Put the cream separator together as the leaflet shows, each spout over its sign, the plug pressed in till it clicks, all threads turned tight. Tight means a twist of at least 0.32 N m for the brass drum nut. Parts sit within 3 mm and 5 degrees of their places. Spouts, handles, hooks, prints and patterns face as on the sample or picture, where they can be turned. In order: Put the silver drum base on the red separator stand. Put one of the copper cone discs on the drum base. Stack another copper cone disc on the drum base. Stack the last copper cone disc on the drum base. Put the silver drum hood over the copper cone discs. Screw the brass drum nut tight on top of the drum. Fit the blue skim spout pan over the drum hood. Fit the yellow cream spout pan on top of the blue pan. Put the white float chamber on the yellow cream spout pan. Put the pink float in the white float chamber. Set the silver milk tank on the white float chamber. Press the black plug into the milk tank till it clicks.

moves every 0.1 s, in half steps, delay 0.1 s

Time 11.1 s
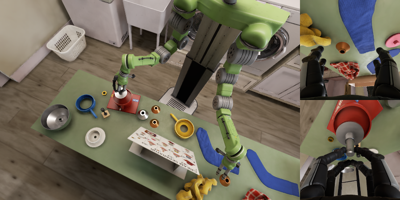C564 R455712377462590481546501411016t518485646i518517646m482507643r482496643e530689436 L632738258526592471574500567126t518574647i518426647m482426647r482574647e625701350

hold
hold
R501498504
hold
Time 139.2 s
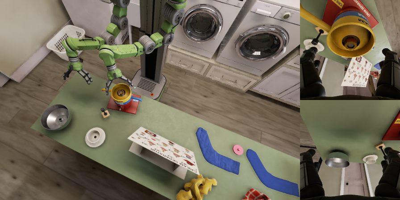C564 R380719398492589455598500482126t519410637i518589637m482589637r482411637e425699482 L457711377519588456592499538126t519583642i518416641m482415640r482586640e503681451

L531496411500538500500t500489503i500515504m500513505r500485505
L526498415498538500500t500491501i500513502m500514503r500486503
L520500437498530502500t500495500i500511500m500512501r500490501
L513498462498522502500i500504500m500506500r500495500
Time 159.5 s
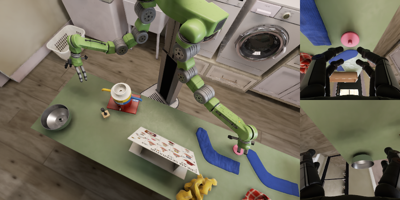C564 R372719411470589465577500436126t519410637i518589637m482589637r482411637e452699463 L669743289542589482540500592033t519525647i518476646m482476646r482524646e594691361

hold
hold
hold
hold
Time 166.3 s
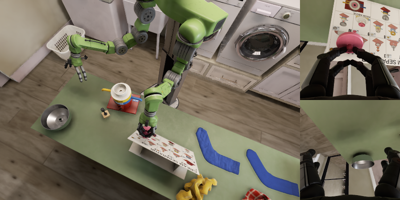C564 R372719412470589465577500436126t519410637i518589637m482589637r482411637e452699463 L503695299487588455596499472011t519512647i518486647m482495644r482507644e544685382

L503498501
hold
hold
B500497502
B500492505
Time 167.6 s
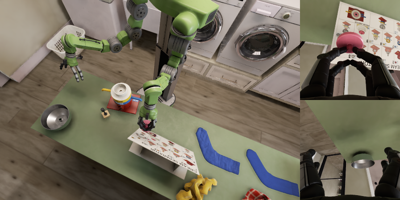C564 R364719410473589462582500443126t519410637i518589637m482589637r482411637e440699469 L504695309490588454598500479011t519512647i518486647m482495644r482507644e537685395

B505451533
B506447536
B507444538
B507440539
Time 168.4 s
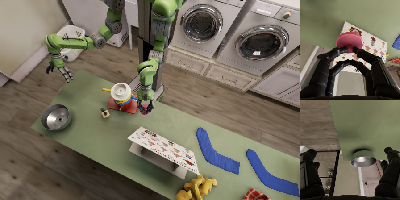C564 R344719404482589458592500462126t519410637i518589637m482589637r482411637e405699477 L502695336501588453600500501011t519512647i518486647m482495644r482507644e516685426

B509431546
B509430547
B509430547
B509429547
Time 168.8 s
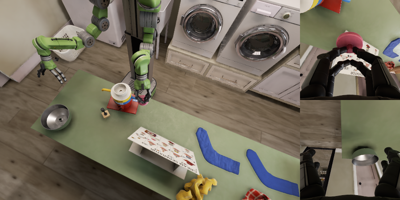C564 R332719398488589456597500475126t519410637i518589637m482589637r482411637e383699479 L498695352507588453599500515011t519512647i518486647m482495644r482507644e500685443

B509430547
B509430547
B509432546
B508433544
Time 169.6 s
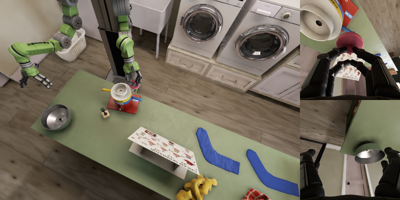C564 R311719382500589454600500501126t519410637i518589637m482589637r482411637e339699473 L484695381519588457592500540011t519512647i518486647m482495644r482507644e461685470

B506445536
B506449534
B505454531
B505457529
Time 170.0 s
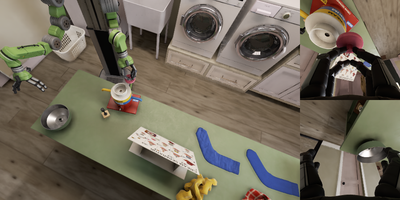C564 R304719373505589454599500512126t519410637i518589637m482589637r482411637e322699467 L476695392524588459587500550011t519512647i518486647m482495644r482507644e444685477

B504461526
B504466523
B503471519
B502476516
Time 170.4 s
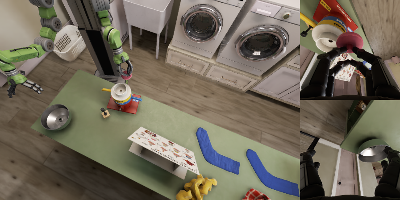C564 R300719367509589455598500520126t519410637i518589637m482589637r482411637e311699462 L470695399527588461582500557011t519512647i518486647m482495644r482507644e431685482

B502480513
B501486510
B501491506
hold
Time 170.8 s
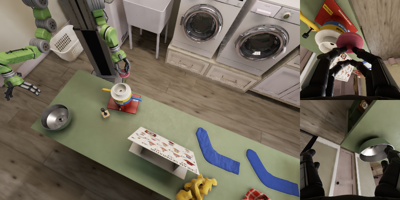C564 R298719364511589455597500524126t519410637i518589637m482589637r482411637e305699459 L466695402528588462580500560011t519512647i518486647m482495644r482507644e424685484

hold
hold
L497498483500506500500
L491496460500512500500
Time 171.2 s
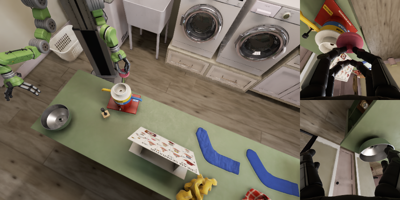C564 R298719363511589455597500524126t519410637i518589637m482589637r482411637e304699459 L466695402528588463580500560011t519512647i518486647m482495644r482507644e424685484

L483496434500516500500
L481498415500520500500
L480500408498520499500
L480504413497520501500
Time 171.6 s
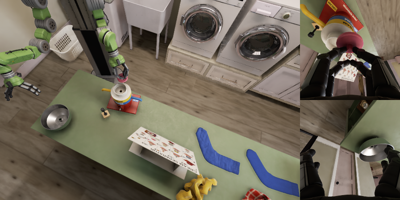C564 R298719363511589455597500524126t519410637i518589637m482589637r482411637e304699459 L463695389524589460586500551011t519512647i518486647m482495644r482507644e426682474

L485514439497516501500
L492522467498512499500
L496518489
hold
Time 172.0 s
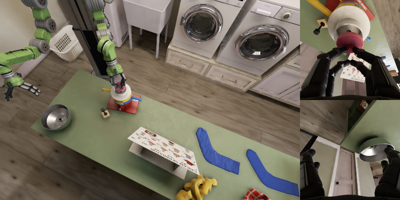C564 R298719363511589455597500524126t519410637i518589637m482589637r482411637e304699459 L461698375519589458591500541011t519512647i518486647m482495644r482507644e427681466

hold
hold
L498516504499500502500
L496534505
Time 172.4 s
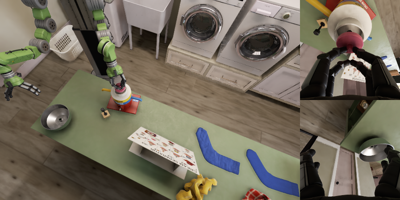C564 R298719363511589455597500524126t519410637i518589637m482589637r482411637e304699459 L460699375519588457592500540011t519512647i518486647m482495644r482507644e427681466

L497542505
L498536504
L499526502
L499518502
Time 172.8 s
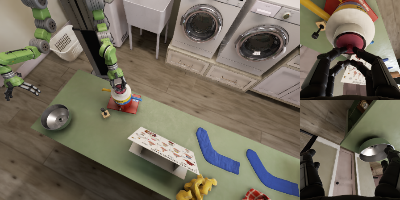C564 R298719363511589455597500524126t519410637i518589637m482589637r482411637e304699459 L460706375518588457592501540011t519512647i518486647m482495644r482507644e426686468

L499514502
L498512504
L498506504
Le504526491
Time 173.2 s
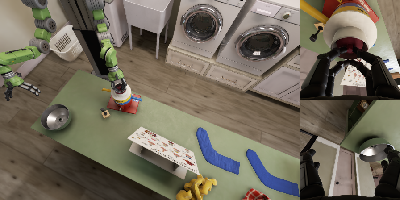C564 R298719363511589455597500524126t519410637i518589637m482589637r482411637e304699459 L460710375518588457592501540011t519512647i518486647m482495644r482507644e426687469

L501500503
hold
Le503512495
hold
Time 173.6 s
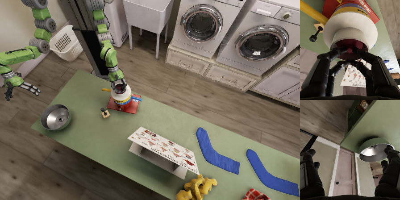C564 R298719363511589455597500524126t519410637i518589637m482589637r482411637e304699459 L460711375518588457592501540011t519512647i518486647m482495644r482507644e426689468

hold
Lt500492497i500512496m500504498r500496498
Lt500497499i500504499m500502500r500498500
Lt500501500i500499500m500499500r500501500
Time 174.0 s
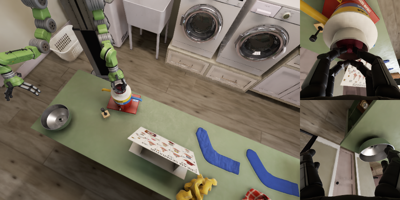C564 R298719363511589455597500524126t519410637i518589637m482589637r482411637e304699459 L460711375518588457592501540011t519512647i518486647m482495644r482507644e426690468

L499498502t500501500i500499500m500499500r500501500
Lt500502500i500498500m500498500r500502500
Lt500502500m500498500r500503500
Lt500504500i500496500m500496500r500504500
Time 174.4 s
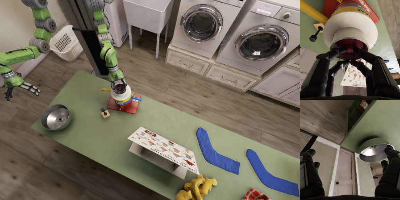C564 R298719363511589455597500524126t519410637i518589637m482589637r482411637e304699459 L460711375518588457592501540015t519515647i518483647m482493644r482509644e426690468

Li500498500m500494501r500504501
Lt500502499i500500499m500493501r500505501
Lm500494502r500505502
L499494502m500495501
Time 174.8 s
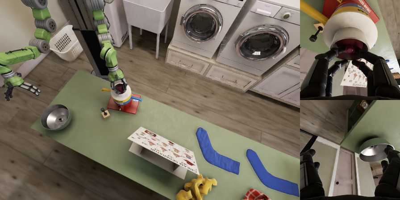C564 R298719363511589455597500524126t519410637i518589637m482589637r482411637e304699459 L460711375518588457592501540020t519518647i518482647m482487645r482514645e426690468

L498478504m500497501r500503501
L500462504
L500456504
L499462506
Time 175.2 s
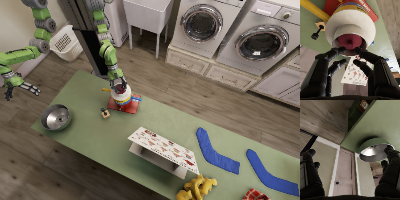C564 R298719363511589455597500524126t519410637i518589637m482589637r482411637e304699459 L460706375518588457592501540020t519518646i518482647m482483646r482517646e427688467

L498476504
Lm500499500
hold
hold
hold
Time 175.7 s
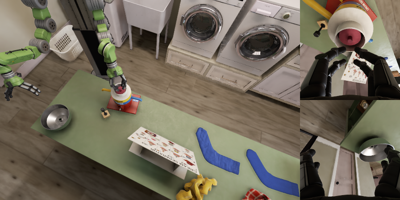C564 R298719363511589455597500524126t519410637i518589637m482589637r482411637e304699459 L460702375518588457592501540020t519518646i518482647m482482646r482517646e427685466

hold
L500498504
hold
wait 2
R516508490498508499500t500507505i500495504m500493505r500504504 L481492498500506500500t500504500i500496500m500496500r500505500
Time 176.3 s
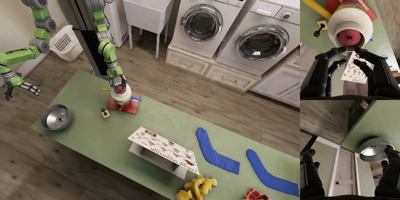C564 R298719363511589455597500524126t519410637i518589637m482589637r482411637e304699459 L460702376518588457592501540020t519518646i518482647m482482646r482517646e427685466

R535520475498516499500t500512508i500489507m500487508r500510507 L458486491500512500500
R554534457496520500500t500513508i500488508m500486509r500511508 L431486482500514500500i500496500
R567542444496524500500t500511506i500488507m500486506r500513507 L412490475500514500500
R577548442496524500500t500509503i500488504m500487503r500513505 L402496472500514500500
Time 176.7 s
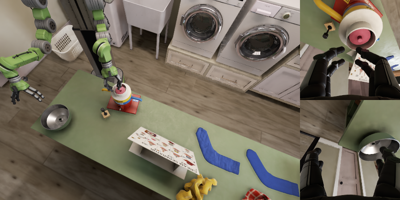C564 R306724356506588453599500513126t519423645i518579644m482578645r482420643e308700457 L449700373515588456594500533027t519522646i518479647m482479646r482522646e424684465

R575544446494522499500t500507501i500488502m500488501r500513502 L400504473500512500500
R556542458496516500500t500505500i500489501m500489500r500511501 L401516474499512502500
R534534472496510500500t500504500i500489500m500489500r500511500 L403524475499512502500
R513520486t500505500i500489500m500489500r500511500 L403532475498510499500
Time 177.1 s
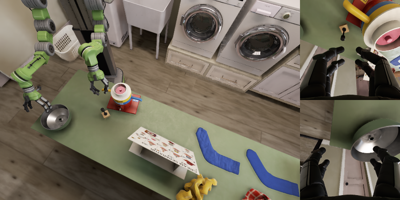C564 R319734345499587451600500499117t519432647i518565647m482562647r482435647e316699452 L428702366511588455597500524028t519522646i518478647m482478646r482522646e417684463

R501506498498502499500t500509500i500489500m500489500r500511500 L406534474498510499500
Rt500510500i500489500m500489500r500511500 L408538475497510501500
Rt500509500i500489500m500489500r500511500 L408540475497510501500
Rt500508500i500489500m500489500r500511500 L408542473497510501500
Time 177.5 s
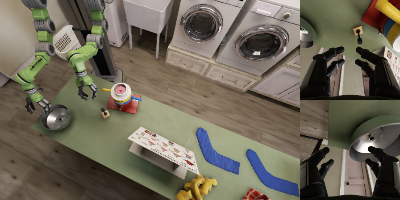C564 R320736344499587450600500498093t519442647i518551647m482549647r482449647e317699451 L408710360508588453598500518028t519522646i518478647m482478646r482522646e410686461

Rt500508500i500489500m500489500r500511500 L410542474497510501500
Rt500509500i500489500m500488500r500512500 L410542474496510500500
R501498503t500510500i500488500m500488500r500512500 L410542474496510498500
Rt500510500i500488500m500488500r500512500 L410540474497510501500
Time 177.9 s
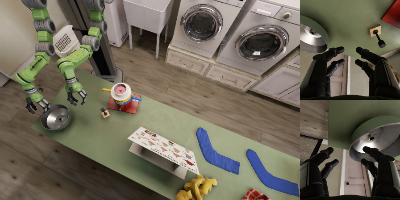C564 R320736344499587450600500498070t519453647i518538647m482535647r482462647e317699451 L389719354505587451599500511028t519522646i518478647m482478646r482522646e402687458

Rt500509500i500488500m500488500r500512500 L413542473497512501500
Rt500511500i500489500m500494500r500511500 L418546471497514501500
Rt500512500i500494500m500495500r500506500 L426548469497512501500
Rt500513500i500496500r500504500 L450544471497510501500
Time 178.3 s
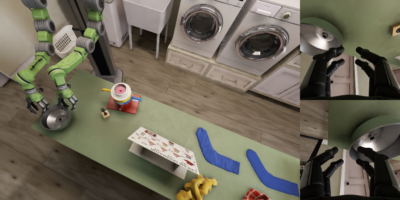C564 R320736344499587450600500498043t519465647i518525647m482524647r482476647e317699451 L371729347501587451600500502028t519522646i518478647m482478646r482522646e394686453

Rt500502499i500496499m500496499r500503499 L476536477497508501500
Rt500505498i500491497m500491497r500509497 L494522490
Rt500505500i500500499m500500499r500501500 L503506499
Rt500507499i500495499m500495499r500505499
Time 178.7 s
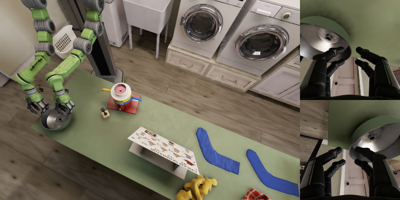C564 R320736344499587450600500498028t519474646i518518645m482518645r482482645e317699451 L365736343499586450600500498028t519522646i518478647m482478646r482522646e391685448

Rt500509498i500491497m500491497r500510497
Rt500501500i500502501m500502501r500498501
Rt500498501i500506502m500507502r500494502
R502500501
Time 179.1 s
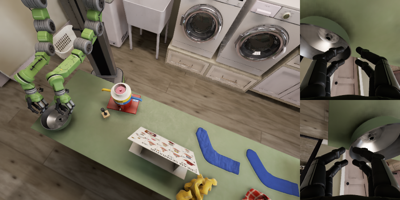C564 R320736344499587450600500498019t519481645i518516645m482515645r482485645e317699451 L365735343499586449600500498028t519522646i518478647m482478646r482522646e391685448

L502498501
R502498501r500498500
hold
hold
hold
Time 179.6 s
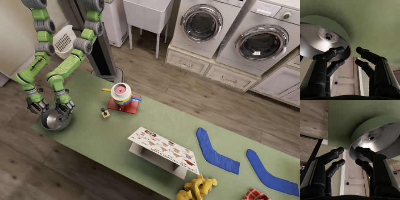C564 R320736344499587450600500498027t519478646i518521647m482522647r482478647e317699451 L366735343499586449600500498028t519522646i518478647m482478646r482522646e391685448

R501516494 L501518494
R502534483 L502536483
R500542478 L502544479503500499500
R499538479 L501538480
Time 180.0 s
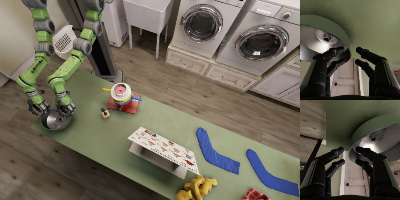C564 R320740341499587450600500498027t519478646i518522647m482522647r482478647e317698450 L366740340499587450600500498028t519522646i518478647m482478646r482522646e391685446

R500528487 L500528487
R501518494 L501518494
R501506498 L503506499
R501500503
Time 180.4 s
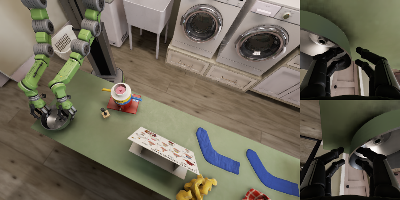C564 R320747338499587450600500498027t519478646i518522647m482522647r482478647e317697447 L365747337499587451600500498028t519522646i518478647m482478646r482522646e390682442

hold
hold
Rt500502500i500497500m500497500r500503500 Lt500498500i500503500m500502500r500498500
Rt500505500i500495500m500495500r500505500 Lt500496500i500505500m500504500r500496500
Ri500495500m500495500r500505500 Lt500496500m500504500
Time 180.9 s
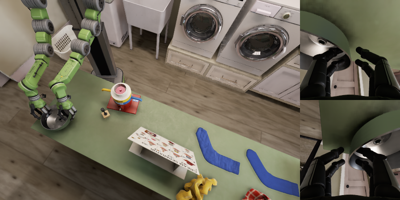C564 R320746338499587450600500498027t519478646i518521647m482522647r482478647e317697447 L366747337499587451600500498027t519522646i518478647m482479646r482522646e390682441

Rt500505500i500495500m500495500r500505500 Lt500496500i500505500m500504500r500496500
Rt500505500i500495500m500495500r500505500 Lt500496500i500505500m500504500r500496500
Ri500495500m500495500r500505500 Lt500496500i500505500m500504500r500496500
Rt500505500i500494500m500495500r500505500 Lt500496500i500505500m500504500r500496500
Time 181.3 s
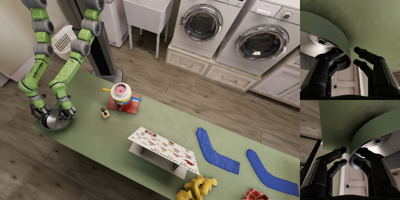C564 R320746338499587450600500498014t519485646i518515647m482516647r482484647e317697447 L366747337499587451600500498016t519516646i518484647m482483646r482517646e390682442

Rt500505500i500494500m500494500r500505500 Lt500496500i500505500m500504500r500496500
Ri500494500m500494500r500505500 Lt500496500i500502500m500504500r500496500
Rt500505500i500500499m500494500r500505500 Lt500496500i500500499m500504500r500496500
Rt500505500i500500499m500494500r500501500 Lt500496500i500500499m500505500r500496500
